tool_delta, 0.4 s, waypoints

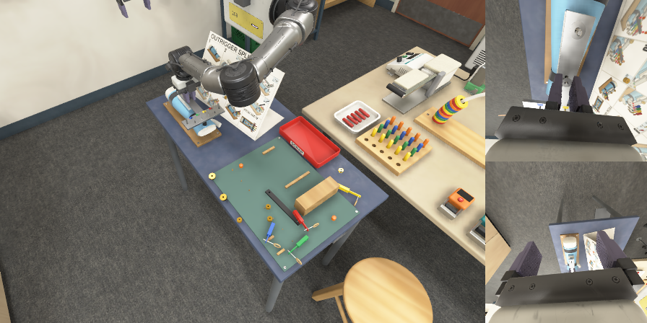R -445 586 1228, 0 100 0, 76 0 64, 94. L -219 781 909, 0 100 0, 81 0 58, 16. Base. Camera 927, 0 80 60, 100 1 0

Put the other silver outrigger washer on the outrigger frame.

R500500500 L500500512500500500484 B500500500
